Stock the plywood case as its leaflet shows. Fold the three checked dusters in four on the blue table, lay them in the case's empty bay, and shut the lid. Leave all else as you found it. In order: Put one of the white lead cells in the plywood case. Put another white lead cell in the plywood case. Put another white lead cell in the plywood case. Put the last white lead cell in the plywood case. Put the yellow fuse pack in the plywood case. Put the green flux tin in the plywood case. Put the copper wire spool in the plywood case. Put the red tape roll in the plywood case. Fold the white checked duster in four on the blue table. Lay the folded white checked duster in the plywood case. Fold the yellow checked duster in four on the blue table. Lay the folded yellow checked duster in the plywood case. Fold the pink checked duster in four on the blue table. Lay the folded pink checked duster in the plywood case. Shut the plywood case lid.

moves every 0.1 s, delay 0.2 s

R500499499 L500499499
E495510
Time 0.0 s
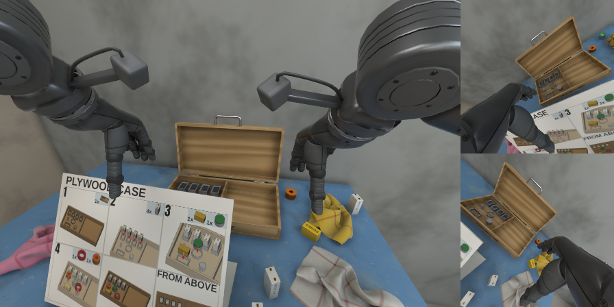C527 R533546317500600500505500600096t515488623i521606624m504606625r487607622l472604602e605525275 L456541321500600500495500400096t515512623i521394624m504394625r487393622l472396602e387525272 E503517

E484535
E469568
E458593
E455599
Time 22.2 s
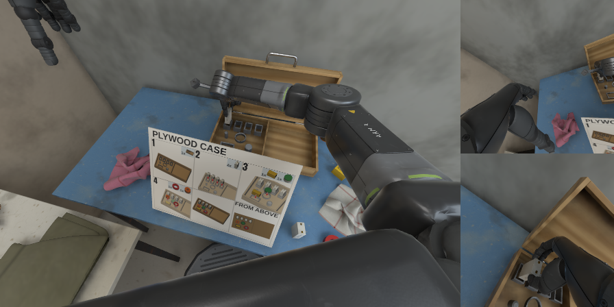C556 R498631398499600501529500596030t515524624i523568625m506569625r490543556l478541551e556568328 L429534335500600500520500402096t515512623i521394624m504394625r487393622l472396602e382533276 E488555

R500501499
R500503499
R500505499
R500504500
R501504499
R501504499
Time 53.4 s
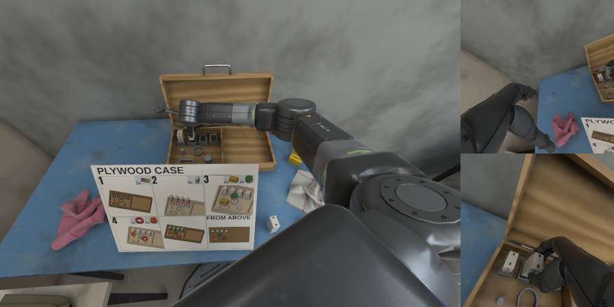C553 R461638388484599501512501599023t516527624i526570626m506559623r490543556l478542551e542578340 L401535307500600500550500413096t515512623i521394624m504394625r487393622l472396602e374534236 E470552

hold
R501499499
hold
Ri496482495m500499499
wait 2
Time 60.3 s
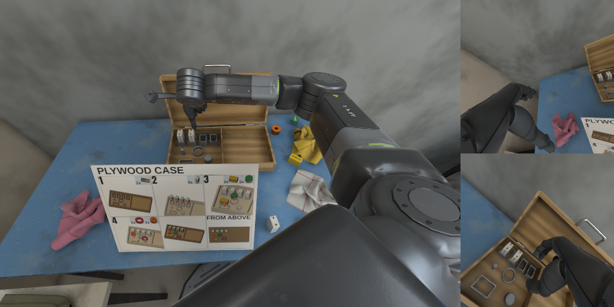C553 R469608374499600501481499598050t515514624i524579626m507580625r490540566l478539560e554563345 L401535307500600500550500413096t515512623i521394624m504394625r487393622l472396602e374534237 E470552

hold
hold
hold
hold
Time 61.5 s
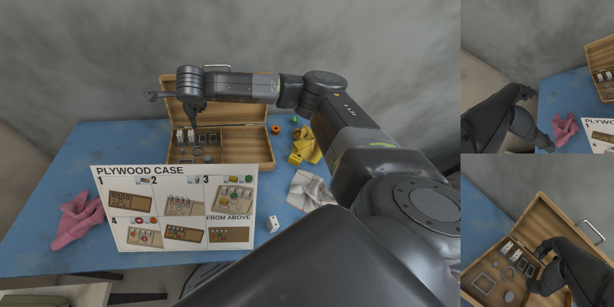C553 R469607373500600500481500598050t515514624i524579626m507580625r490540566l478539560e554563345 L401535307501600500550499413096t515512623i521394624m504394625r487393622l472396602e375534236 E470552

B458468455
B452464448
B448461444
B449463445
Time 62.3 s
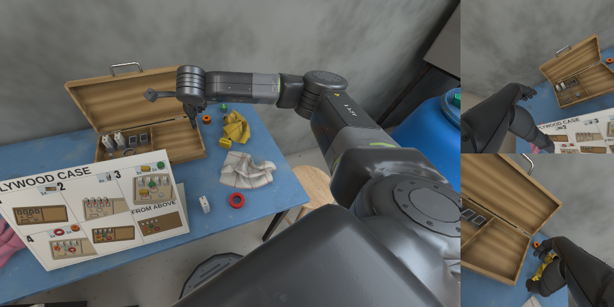C553 R468607373499600500481500598050t515514624i524579626m507580625r490540566l478539560e548563346 L401535307500600500550500413096t515512623i521394624m504394625r487393622l472396602e370534235 E470552

hold
hold
hold
hold
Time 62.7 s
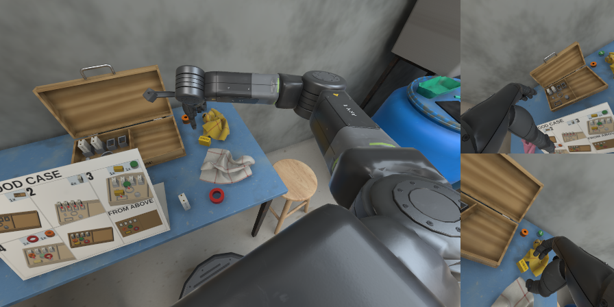C553 R468607373499600500480500598050t515514624i524579626m507580625r490540566l478539560e551563345 L400535307500600500550500413096t515512623i521394624m504394625r487393622l472396602e372534237 E470552

hold
hold
hold
hold
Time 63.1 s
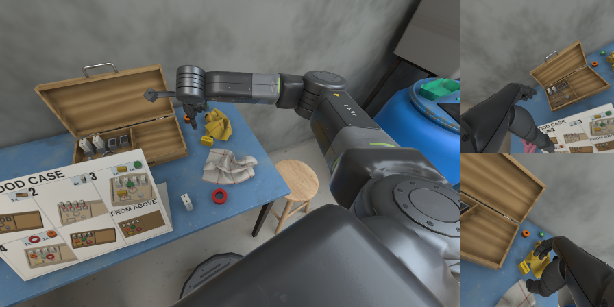C553 R469607373500600500481500598050t515514624i524579626m507580625r490540566l478539560e554563344 L401535307501600500550499413096t515512623i521394624m504394625r487393622l472396602e375534236 E470552

hold
hold
hold
R503503481500497500500t500498500i500502500m500502500
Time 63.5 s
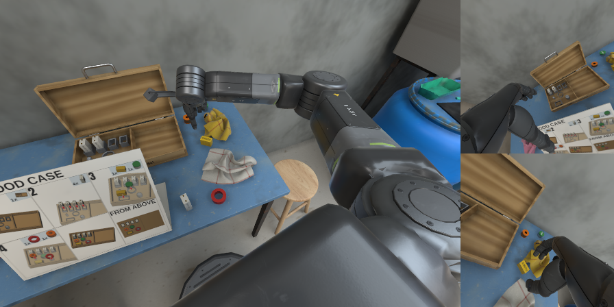C553 R469607373500600500481500598050t515514624i524579626m507580625r490540566l478539560e554563344 L401535308500600500550500413096t515512623i521394624m504394625r487393622l472396602e374534237 E470552

R505507464500493500500
R507511453500491500500i500502500
R506510455500491500500
R505511454500492500500
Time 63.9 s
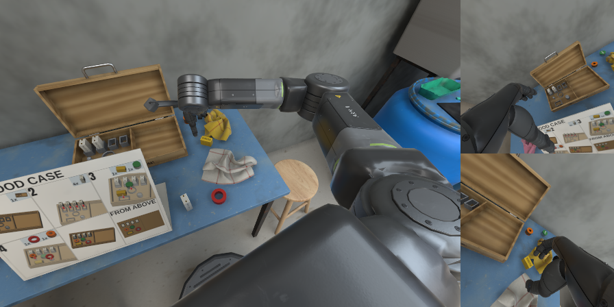C553 R470609364500600500475500597053t515513624i524580626m507581625r490540566l478539560e555564344 L401535307500600500550500413096t515512623i521394624m504394625r487393622l472396602e374534236 E470552

R505511455500492500500
R503511455500491500500
R501512456499491500500
R495514456499492500500
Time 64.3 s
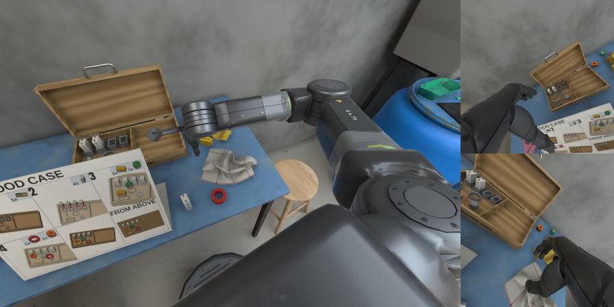C553 R472614347499600501464499593054t515512624i524581626m507582625r490540566l478539560e558567343 L401535307500600500550500413096t515512623i521394624m504394625r487393622l472396602e374534237 E470552

R492516458500494500500
R488518459500494500500
R486518461500494500500
R486519466500495500500
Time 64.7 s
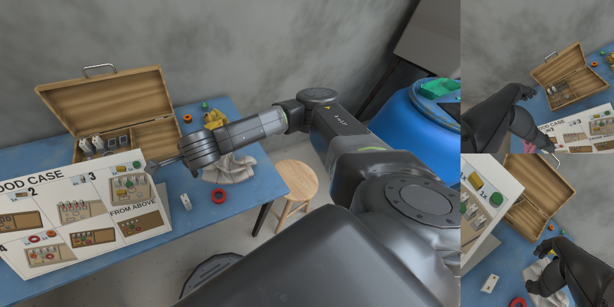C553 R469620330499600500454499589054t515512624i524581626m507582625r490540566l478539560e554572342 L401535308500600500550500413096t515512623i521394624m504394625r487393622l472396602e374534237 E470552

R488519471500496500500
R490519478500497500500
R492518485
R496511492
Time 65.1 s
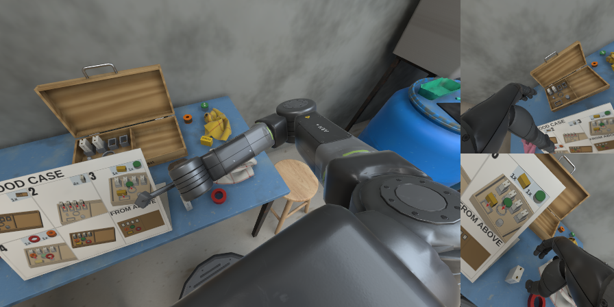C553 R464628317500600500449499586054t515512624i524581626m507582625r490540566l478539560e544578340 L401535308500600500550500413096t515512623i521394624m504394625r487393622l472396602e374534237 E470552

hold
hold
R501499500
hold
hold
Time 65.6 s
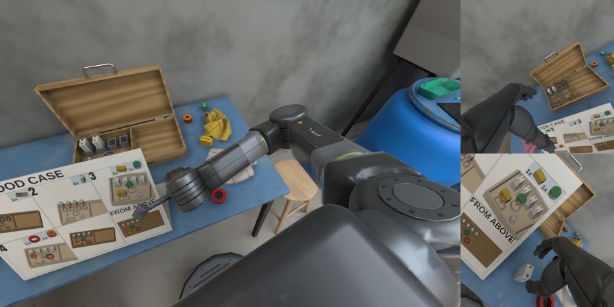C553 R462632314499600500448500585054t515512624i524581626m507582625r490540566l478539560e540582339 L401535308500600500550500413096t515512623i521394624m504394625r487393622l472396602e374534237 E470552

hold
hold
R501499500
hold
R502499500
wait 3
R502505500
R503511500
R504515500499500499500
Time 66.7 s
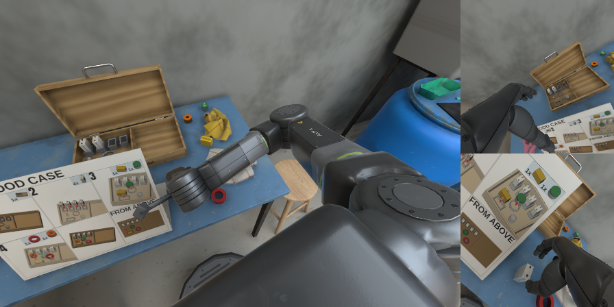C553 R462632315499600500448500585054t515512624i524581626m507582625r490540566l478539560e541582339 L401535308500600500550500413096t515512623i521394624m504394625r487393622l472396602e374534237 E470552

R503514500
R502514500
R501513500
R501512499
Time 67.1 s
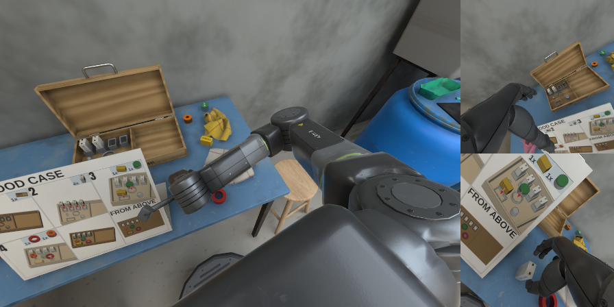C553 R463638315500600499448501585054t515512624i524581626m507582625r490540566l478539560e542584338 L401535308500600500550500413096t515512623i521394624m504394625r487393622l472396602e374534237 E470552

R501511499
R501507499
hold
hold
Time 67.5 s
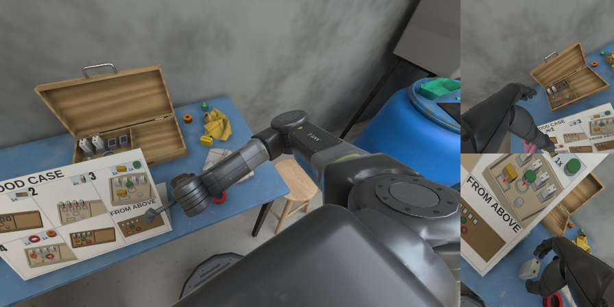C553 R463643315501600499448501585054t515512624i524581626m507582625r490540566l479539560e542586337 L401535308500600500550500413096t515512623i521394624m504394625r487393622l472396602e374534237 E470552

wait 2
R501500500t500505500i500495500m500495500
hold
Rt500505500i500495500m500495500
Rt500504500i500494500m500495500
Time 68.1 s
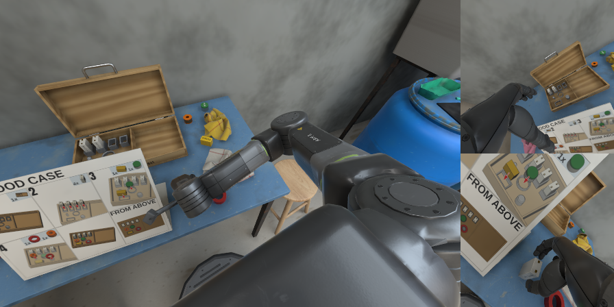C553 R463644315500600499448501585049t515515624i524578626m507579625r490540566l478539560e543586337 L401535308500600500550500413096t515512623i521394624m504394625r487393622l472396602e374534237 E470552

R501499499t500504500i500494500m500495500
Rt500504500i500494500m500495500
Rt500504500i500494500m500495500
Rt500504500i500493500m500495500
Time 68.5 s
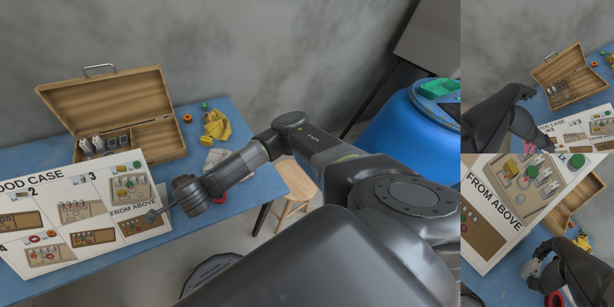C553 R463644315500600499448501585037t515520624i524571626m507572625r490540566l478539560e543586337 L401535308500600500550500413096t515512623i521394624m504394625r487393622l472396602e374534237 E470552

Rt500499500i500499499m500495500
Rt501504499i499496499m500499499
Rt501513497i499493498m499497498r500500498l500501498
Rt502521495i499490497m499494497r500500497l501500497
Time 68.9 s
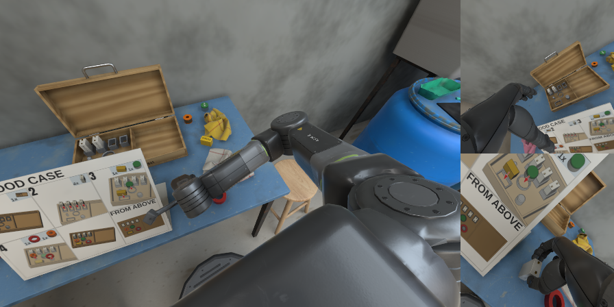C553 R463644315500600499448501585033t515520625i524568626m507568626r490540566l478539560e543586337 L401535308500600500550500413096t515512623i521394624m504394625r487393622l472396602e374534237 E470552

Rt502522495i499489497m499492497r500500497l501501497
Ri498489497r500500497l501501497
Rt502520495r500500497
R501496500r500500497l500500498
